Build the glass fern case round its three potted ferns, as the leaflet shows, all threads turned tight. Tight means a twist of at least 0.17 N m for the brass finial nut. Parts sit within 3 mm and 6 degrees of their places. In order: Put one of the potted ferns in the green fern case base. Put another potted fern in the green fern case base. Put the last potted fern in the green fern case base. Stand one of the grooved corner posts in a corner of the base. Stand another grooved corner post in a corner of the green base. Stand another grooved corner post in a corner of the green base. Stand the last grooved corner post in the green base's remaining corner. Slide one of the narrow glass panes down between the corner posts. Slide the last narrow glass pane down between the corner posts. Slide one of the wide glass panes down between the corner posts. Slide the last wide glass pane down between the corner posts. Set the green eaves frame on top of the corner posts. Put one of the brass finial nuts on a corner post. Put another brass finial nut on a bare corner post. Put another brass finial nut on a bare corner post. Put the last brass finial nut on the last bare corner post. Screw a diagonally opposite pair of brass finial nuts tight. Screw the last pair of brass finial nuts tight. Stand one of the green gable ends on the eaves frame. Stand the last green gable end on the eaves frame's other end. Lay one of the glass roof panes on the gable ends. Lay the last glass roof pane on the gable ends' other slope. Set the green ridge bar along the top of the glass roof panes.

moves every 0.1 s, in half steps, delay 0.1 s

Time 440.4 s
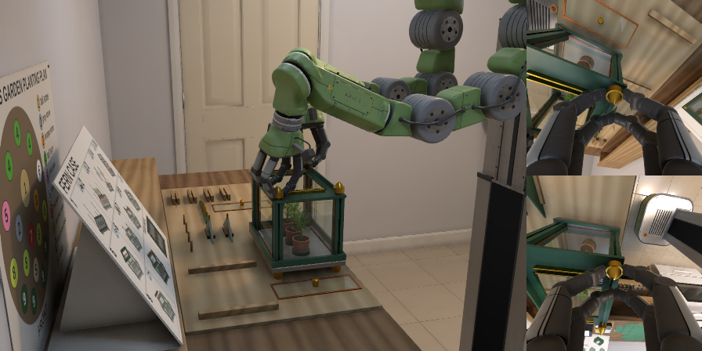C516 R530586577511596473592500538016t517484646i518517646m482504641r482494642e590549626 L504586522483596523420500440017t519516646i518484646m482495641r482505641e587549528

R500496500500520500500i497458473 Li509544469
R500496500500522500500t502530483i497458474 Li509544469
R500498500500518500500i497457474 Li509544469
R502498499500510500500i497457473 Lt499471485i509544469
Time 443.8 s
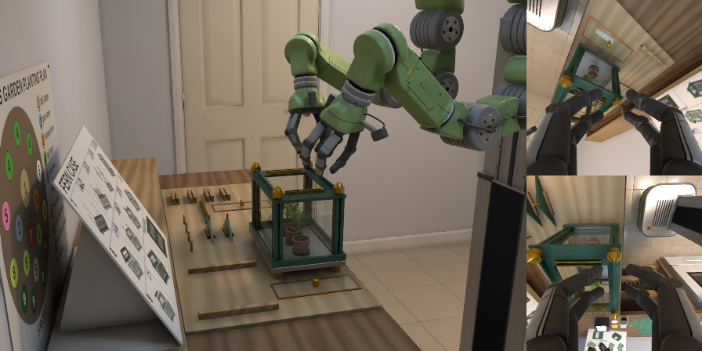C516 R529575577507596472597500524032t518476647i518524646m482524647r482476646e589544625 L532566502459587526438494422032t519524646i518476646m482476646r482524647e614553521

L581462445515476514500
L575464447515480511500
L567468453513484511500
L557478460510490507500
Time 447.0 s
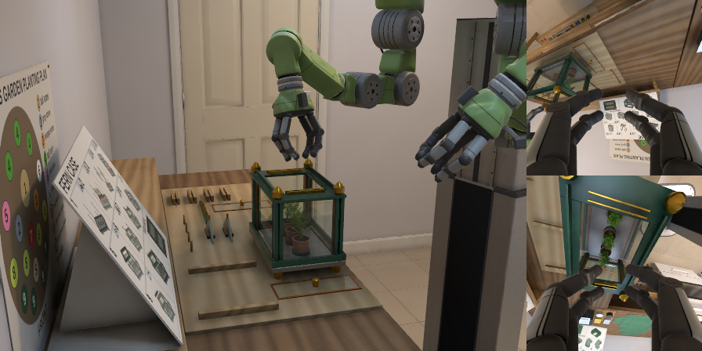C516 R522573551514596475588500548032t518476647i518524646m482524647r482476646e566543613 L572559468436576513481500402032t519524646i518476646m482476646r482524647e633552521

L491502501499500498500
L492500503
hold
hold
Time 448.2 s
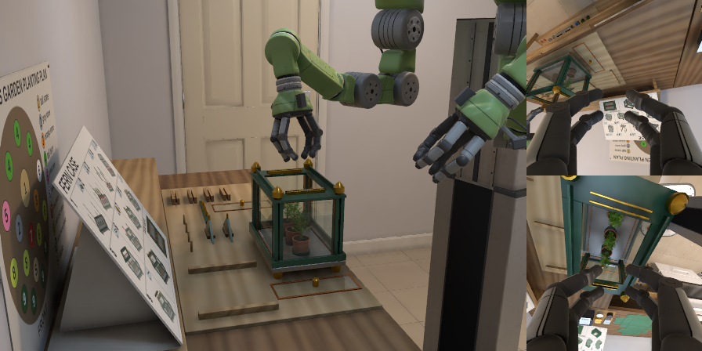C516 R520574551514596475588500548032t518476647i518524646m482524647r482476646e566543613 L570559468437577512481500402032t519524646i518476646m482476646r482524647e633552521

R459498536500502500500t500505500i500495500m500495500r500505500
R437498552501506502500
R422498563503508500500t500502500i500499500m500499500r500501500
R414500569503508500500t500506498i500492498m500492498r500507498
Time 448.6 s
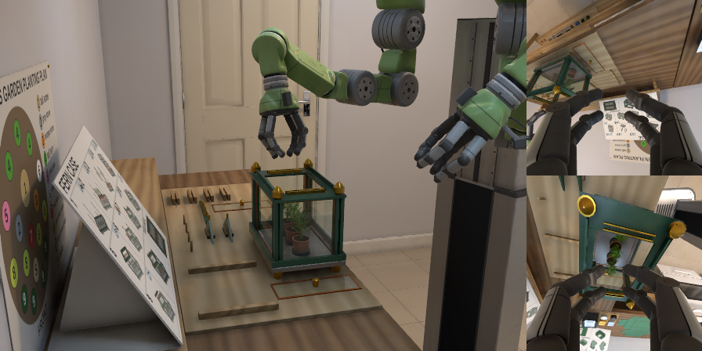C516 R508573560514596475589499545024t518481647i518521646m482520647r482480646e560540615 L571559468437577512481500402032t519524646i518476646m482476646r482524647e633552521

R413498571502508503500t500501500i500498500m500499500r500501500
R415498570502510503500t500499500
R415500570504512502500i500502501
R417510569505512504500
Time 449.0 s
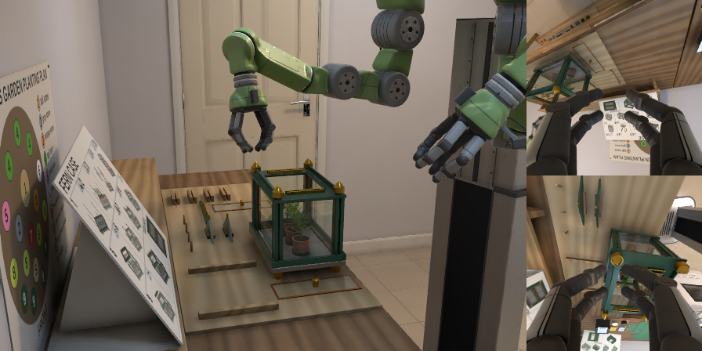C516 R491574573512596476592499540020t518482647i518518646m482518646r482482646e552538618 L570559468437577512481500402032t519524646i518476646m482476646r482524647e633552521

R423524564503512505500
R440556550502512503500
R462584532502510503500
R483602517503510505500
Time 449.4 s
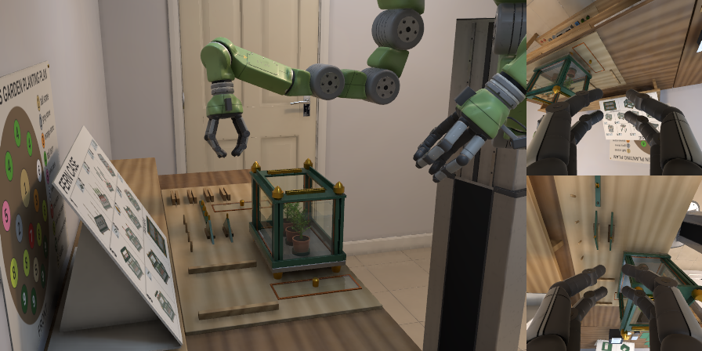C516 R475585586509597478595498531022t518481647i518519647m482519646r482482646e542541622 L570559468437577512481500402032t519524646i518476646m482476646r482524647e633552521

R496606505503510505500
R504602499502510503500
R506592498502508503500
R504576499
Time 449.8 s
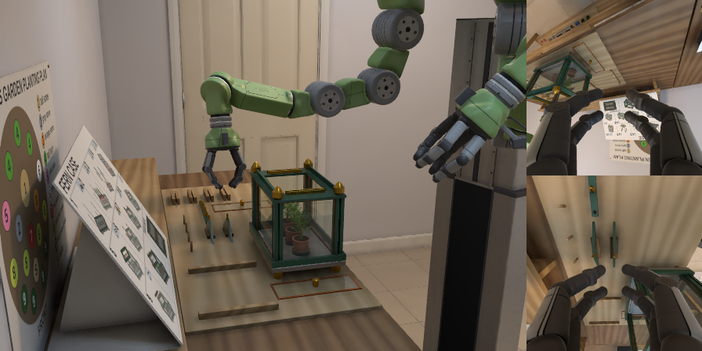C516 R474607587506598480597499525022t518481647i518519647m482519646r482482646e544552622 L571559468437577512481500402032t519524646i518476646m482476646r482524647e633552521

R503562500500504503500
R503546500
R503532500
R503514500
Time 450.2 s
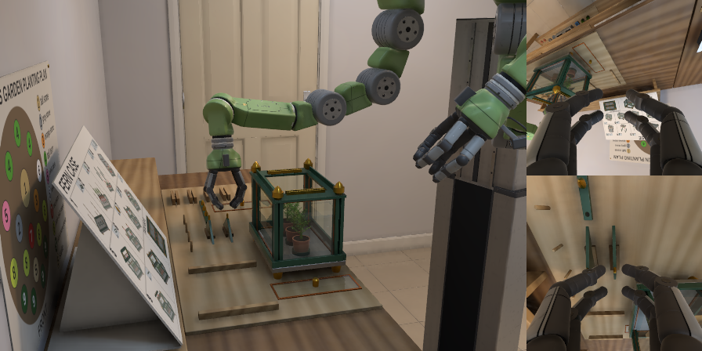C516 R474618587505598480597500523022t518481647i518519647m482519646r482482646e545557623 L570559468437577512481500402032t519524646i518476646m482476646r482524647e633552521

R503502500
hold
hold
hold
R503518500
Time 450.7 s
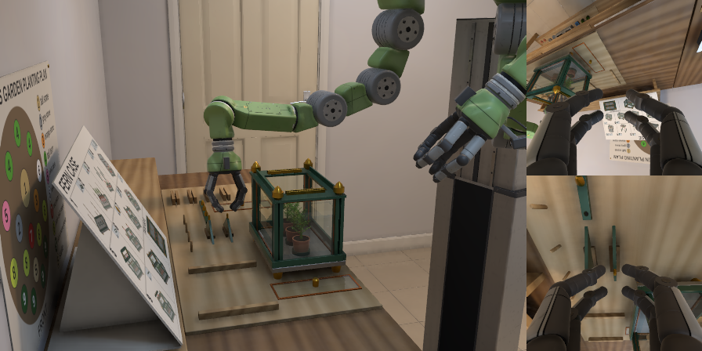C516 R474618586505598480597500523022t518481647i518519647m482519646r482482646e545557623 L571559468437577512481500402032t519524646i518476646m482476646r482524647e633552521

R504536499
R504544499
R503542500
R503536500
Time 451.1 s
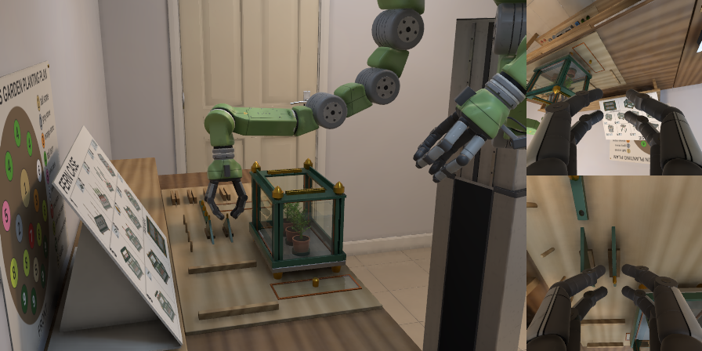C516 R474626586505598480597500523022t518481647i518519647m482519646r482482646e545559622 L570559468437577512481500402032t519524646i518476646m482476646r482524647e633552521

R501524502
R501510502
R504502502
hold
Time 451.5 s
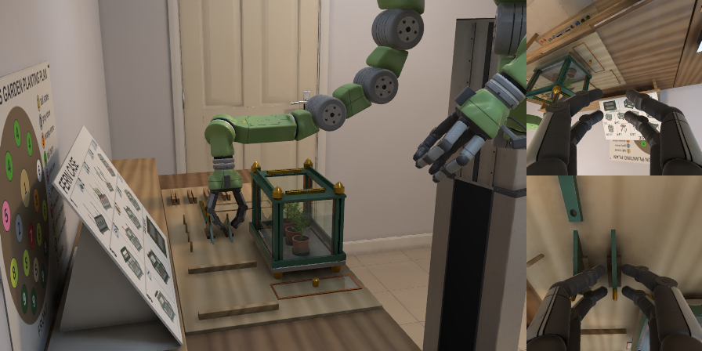C516 R474631586505598480597500523022t518481647i518519647m482519646r482482646e545560622 L570559468437577512481500402032t519524646i518476646m482476646r482524647e633552521

hold
Rt500503500i500497500m500498500r500502500
Rt500505500i500495500m500495500r500505500
Rt500505500i500495500
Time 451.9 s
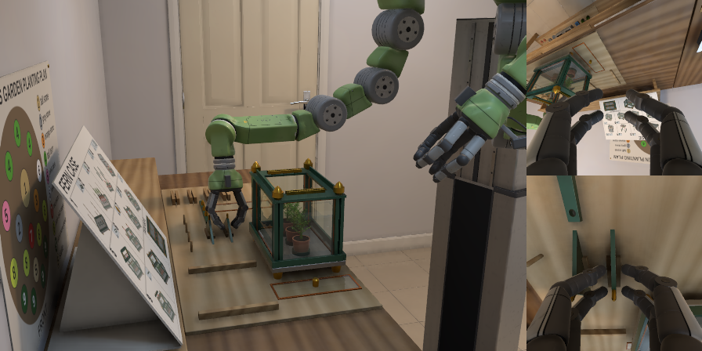C516 R475631586505598480597500523017t518483647i518517647m482517646r482483646e545560622 L571559468437577512481500402032t519524646i518476646m482476646r482524647e633552521

Rt500505500i500495500m500495500r500505500
Rt500505500i500495500m500495500r500505500
Rt500505500i500495500m500495500r500505500
Rt500505500i500495500m500495500r500505500
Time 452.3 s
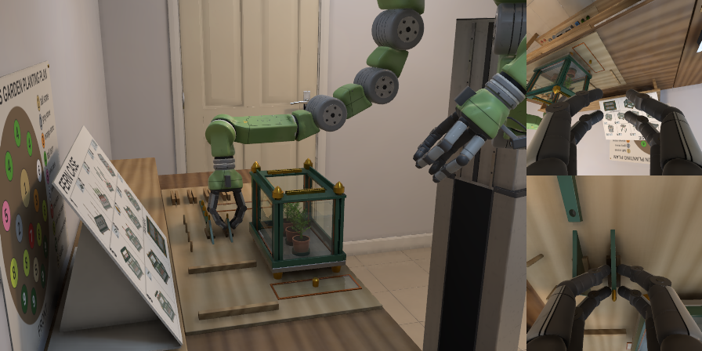C516 R475631586505598480597500523006t518490647i518512647m482511647r482489647e545560622 L571559468437577512481500402032t519524646i518476646m482476646r482524647e633552521

R501500502t500505500i500500499m500495500r500505500
Rt500501500i500497499m500498500r500501500
Rt500512493i500480490m500482490r500517491
Rt500523486i500466480m500466478r500532479
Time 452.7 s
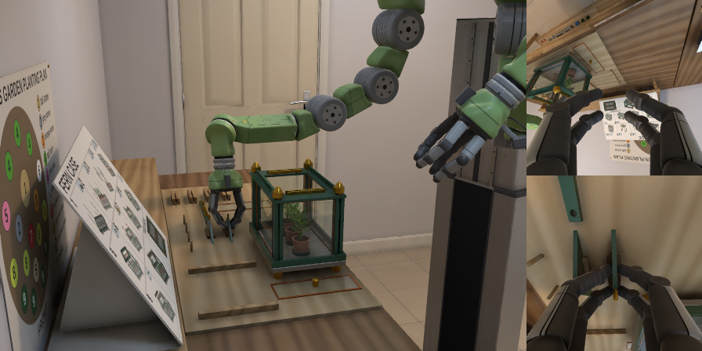C516 R474631586505598480597500523001t518492647i518509646m482509647r482492647e545560622 L571559468437577512481500402032t519524646i518476646m482476646r482524647e633552521

Rt500530480i500459470m500458468r500541469
hold
Rm500460470
Rr500539470
hold
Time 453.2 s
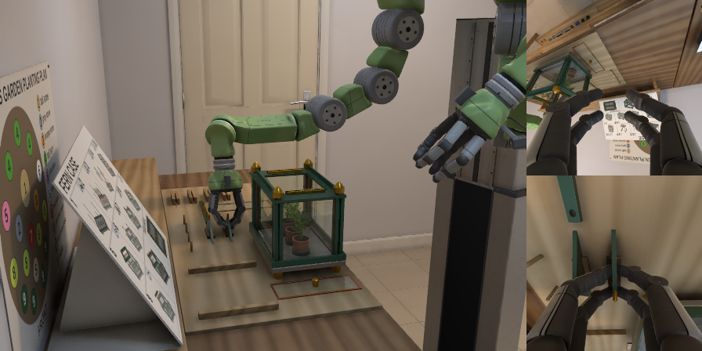C516 R475631586505598480597500523000t518493646i518508646m482508646r482493645e545560622 L570559468437577512481500402032t519524646i518476646m482476646r482524647e633552521

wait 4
R501494502
R501472502500502500500
R501446502500508500500
R503418500502520499500
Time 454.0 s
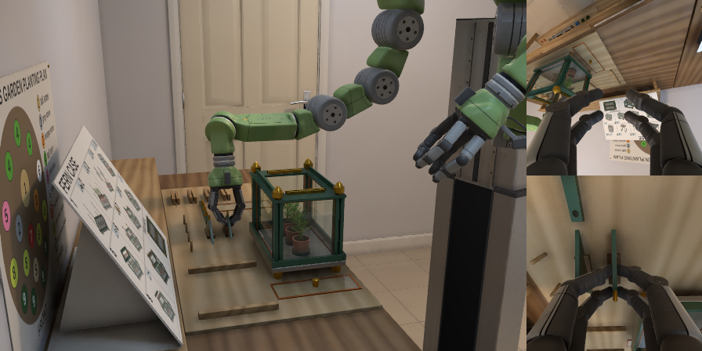C516 R474625586504598480598500521000t518493646i518508646m482508646r482493645e546560623 L570559468437577512481500402032t519524646i518476646m482476646r482524647e633552521

R504398502506534498500
R503388500506548498500
R502386499506556498500
R502388499506560498500
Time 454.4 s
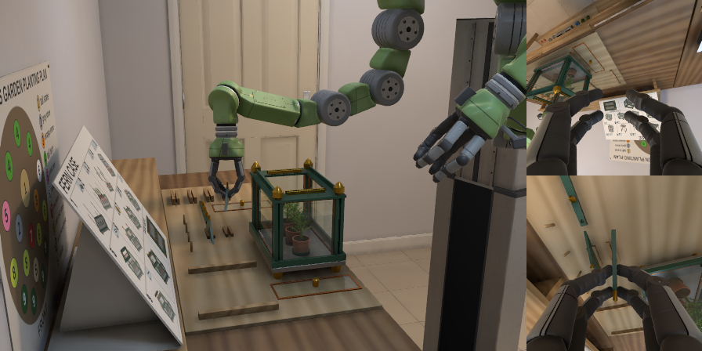C516 R475602586498599483599500488000t518493646i518508646m482508646r482493645e548555622 L571559468437577512481500402032t519524646i518476646m482476646r482524647e633552521

R503390500503562498500
R509394499502564499500
R518400494503566500500
R546422485503566500500
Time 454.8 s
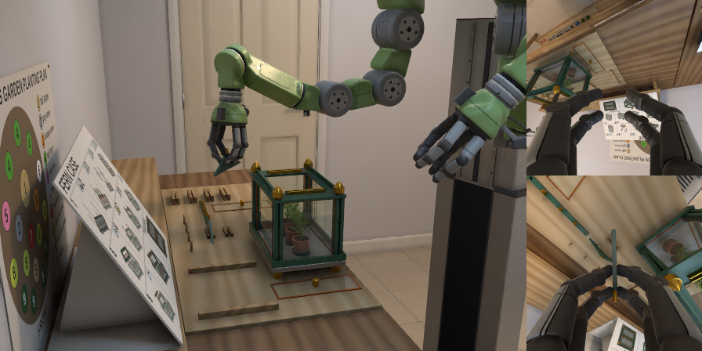C516 R476583586492599487586500449000t518493646i518508646m482508646r482493645e548550620 L570559468437577512481500402032t519524646i518476646m482476646r482524647e633552521

R575446471500566500500
R595474465498564501500
R603492462498560504500
R599506464497552502500
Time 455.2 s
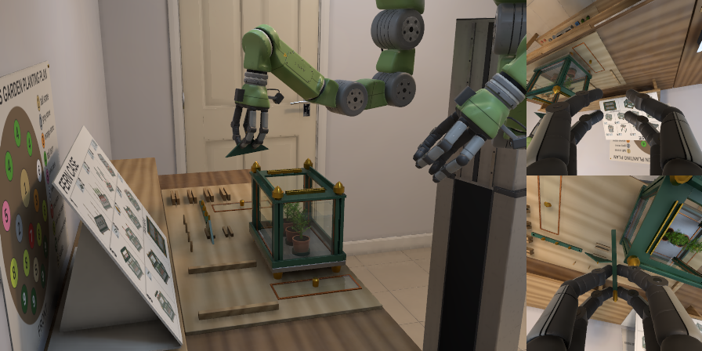C516 R494573578483598492548502412000t518493646i518508646m482508646r482493645e562551618 L571559468437577512481500402032t519524646i518476646m482476646r482524647e633552521

R589514466497544502500
R572516474498532501500
R557516479499522498500
R536520489499512498500
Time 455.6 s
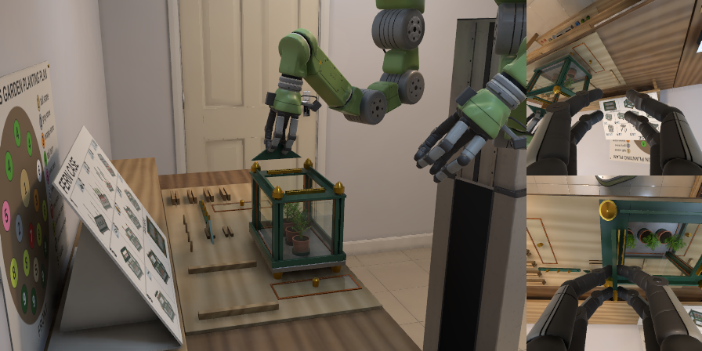C516 R509576573479598495526501403000t518493646i518508646m482508646r482493645e571555618 L571559468437577512481500402032t519524646i518476646m482476646r482524647e633552521

R519522496
R508514501
R504504502
hold
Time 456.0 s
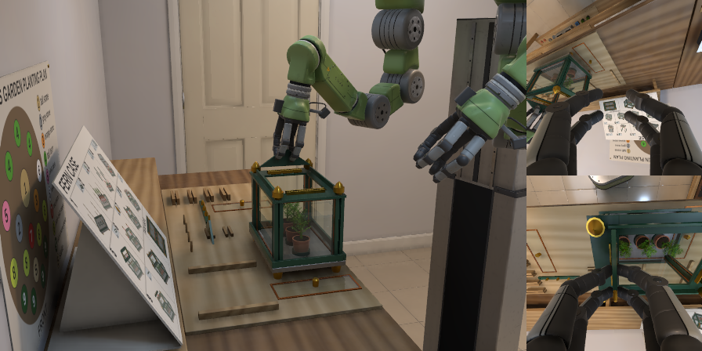C516 R513579571480598496522500403000t518493646i518508646m482508646r482493645e574558618 L571559468437577512481500402032t519524646i518476646m482476646r482524647e633552521

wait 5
R501500504
R499502506497500500500
R499504506496498498500
R499504506e500500503
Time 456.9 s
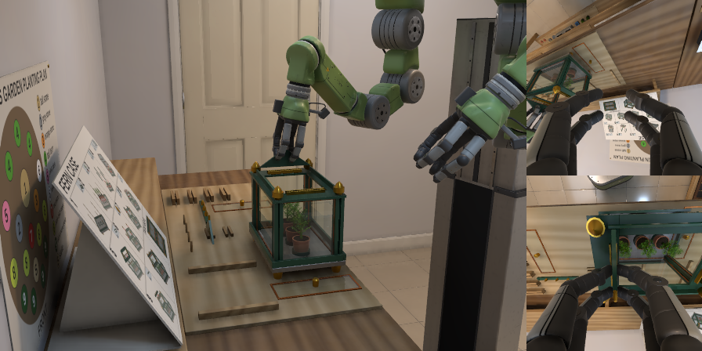C516 R513580571480598494523499403000t518493646i518508646m482508646r482493645e574559619 L571559468437577512481500402032t519524646i518476646m482476646r482524647e633552521

Re501498502
R500500503498500501500
R501500502
hold
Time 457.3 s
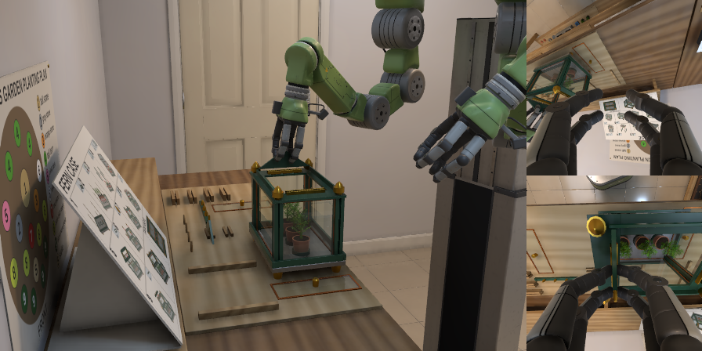C516 R512580572480598493523498403000t518493646i518508646m482508646r482493645e574559619 L571559468437577512481500402032t519524646i518476646m482476646r482524647e633552521

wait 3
R502496503500500503500
R502496503499500506500e507498503 Le499502498
R502498503499500506500e507502503
R502502503499500506500e507508503
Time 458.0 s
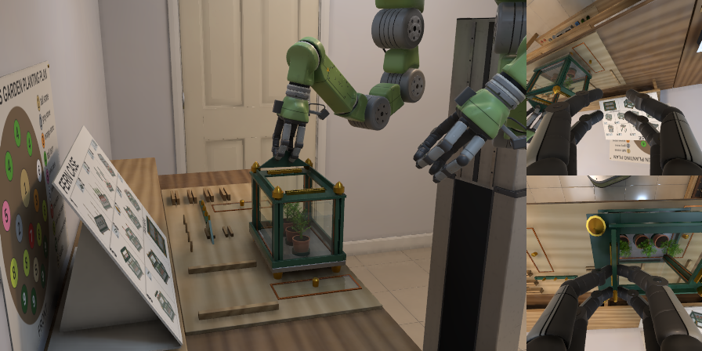C516 R512580572478597493523498403000t518493646i518508646m482508646r482493645e575560620 L571559468437577512481500402032t519524646i518476646m482476646r482524647e633552521

R502502503e507506503
R504500502500500503500e505500504
R505502504e506496505
R505502504499500498500
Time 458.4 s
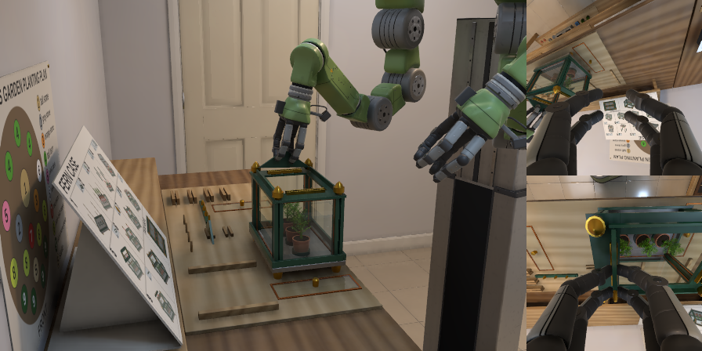C516 R513580572476597493523499403000t518493646i518508646m482508646r482493645e576560620 L571559468437577512481500402032t519524646i518476646m482476646r482524647e633552521

R503504505
R501506504
R501506502
R503502500
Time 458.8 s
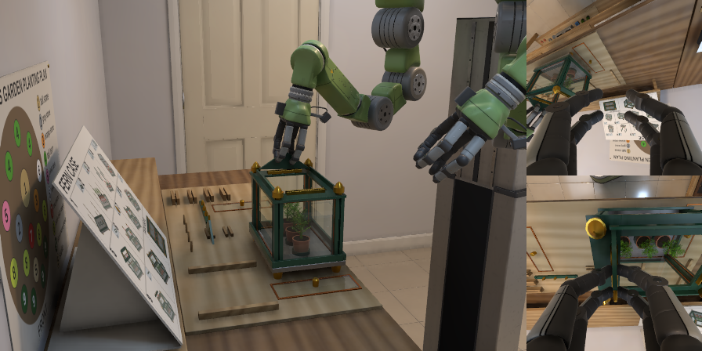C516 R513582572476597492523498403000t518493646i518508646m482508646r482493645e577561621 L570559468437577512481500402032t519524646i518476646m482476646r482524647e633552521

R503502500
R501504502500500497500
R500506503501500494500
R498506504501500492500i500460471m500459469r500539471
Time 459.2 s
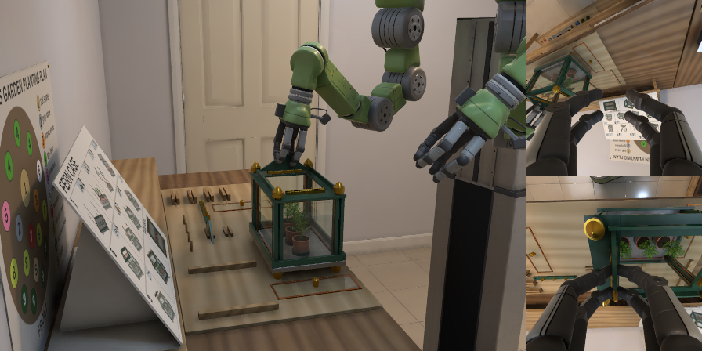C516 R513582572477597493523498403000t518493646i518508646m482508646r482493645e577561621 L571559468437577512481500402032t519524646i518476646m482476646r482524647e633552521

R500504503
R500502503
R501500502
hold
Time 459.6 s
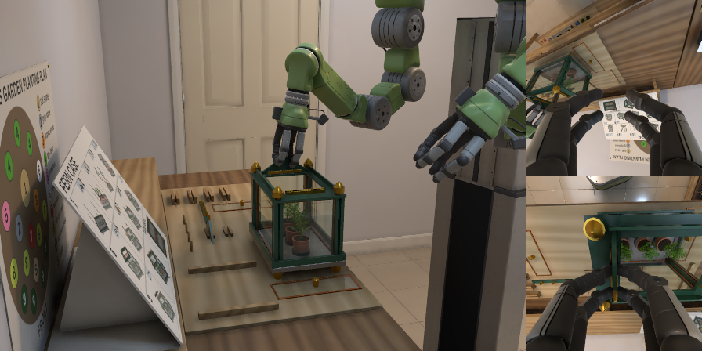C516 R512584571481598493523498403000t518493646i518508646m482508646r482493645e575560620 L571559468437577512481500402032t519524646i518476646m482476646r482524647e633552521

hold
Rt500522487i500468481m500467479r500531480
Rt500508497i500488495m500488495r500512495
Rt500499500i500500501m500500501r500500501
Rt500499500i500501500m500501500r500499500
Rt500499499i500501499m500501499r500499499
Rt500499499i500502499m500501499r500499499
Rt500495499i500505499m500505499r500495499
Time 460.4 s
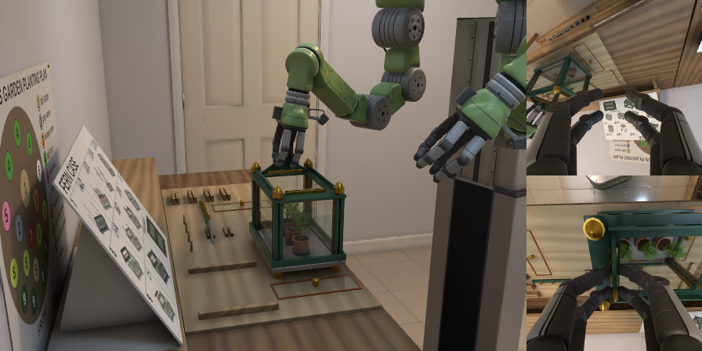C516 R513584571481598493523498403004t518490646i518511646m482511646r482490646e575560620 L571559468437577512481500402032t519524646i518476646m482476646r482524647e633552521

Rt500491500i500509500m500509500r500490500
Rt500492501i500507501r500492501
Ri500504501m500504501
hold
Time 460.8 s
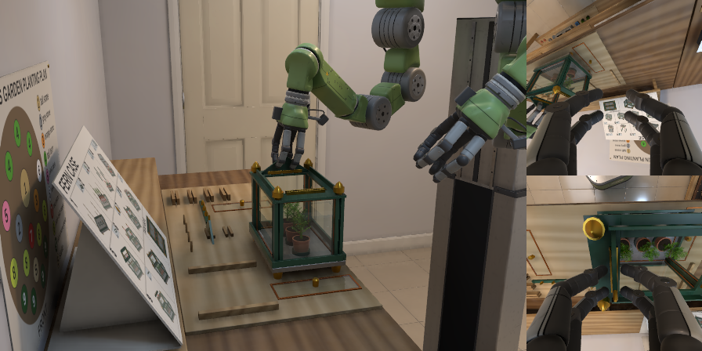C516 R512584571481598493523498403020t518482646i518518646m482519646r482482646e575560620 L571559468437577512481500402032t519524646i518476646m482476646r482524647e633552521

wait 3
R500496503
R502478503
R500454503
R489430505502496499500
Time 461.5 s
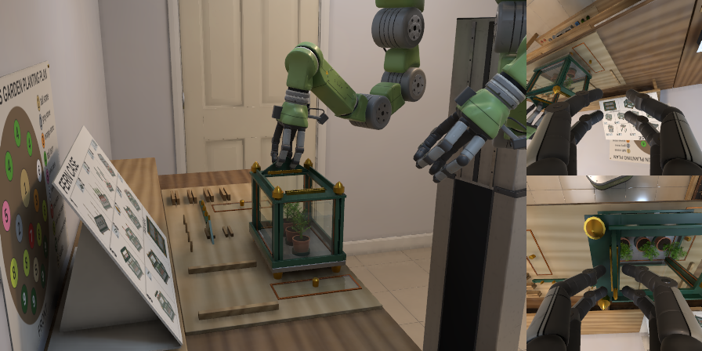C516 R512581571481598493523498403022t518481646i518519647m482519647r482482647e575556620 L571559468437577512481500402032t519524646i518476646m482476646r482524647e633552521

R473422510503488498500
R441446517506472498500
R411478524509458499500
R401500526510448497500
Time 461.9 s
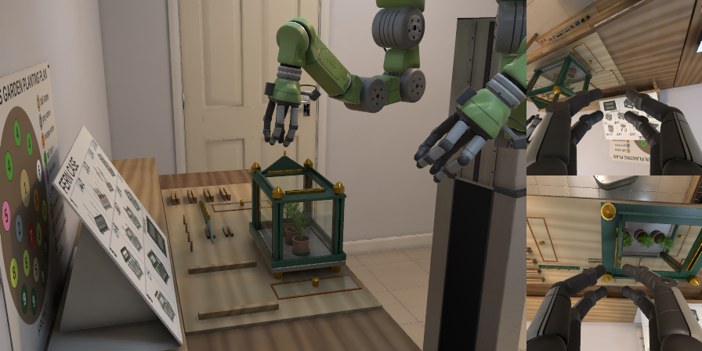C516 R506568573482598494534500406022t518481646i518519647m482519647r482482647e569546618 L571559468437576512481500402032t519524646i518476646m482476646r482524647e633552521

R402514525510444497500
R416530523509442496500
R429544521508440497500
R446558517507438500500
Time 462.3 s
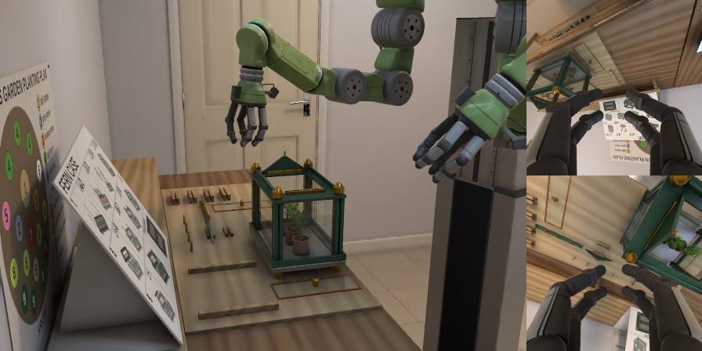C516 R483573578490599496572505431022t518481646i518519647m482519647r482481647e552540615 L570559468437577512481500402032t519524646i518476646m482476646r482524647e633552521

R458568513506440498500
R464578511508440497500
R464582508505440497500
R463588509503440498500
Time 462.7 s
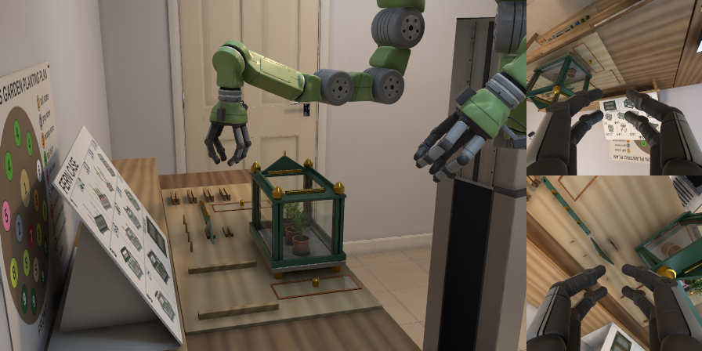C516 R474588581495600498595504471022t518481646i518519647m482519647r482481647e544542614 L571559468437577512481500402032t519524646i518476646m482476646r482524647e633552521

R463590509503442498500
R467586509502450496500
R470576509500458497500
R477564509500470500500
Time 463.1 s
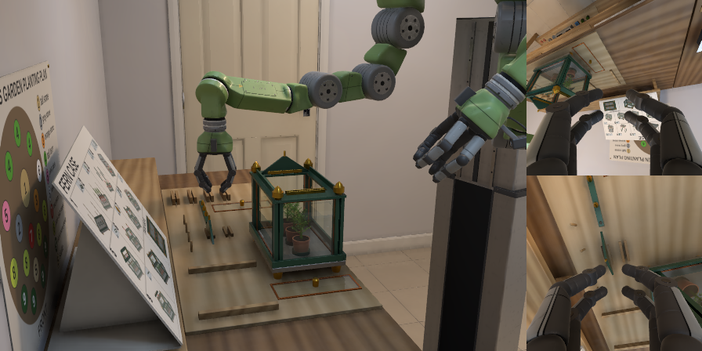C516 R466607582500600500599500510022t518481646i518519647m482519647r482481647e536542613 L570559468437577512481500402032t519524646i518476646m482476646r482524647e633552521

R483554507498480501500
R491540504500490503500
R497528502500496503500
R500516500
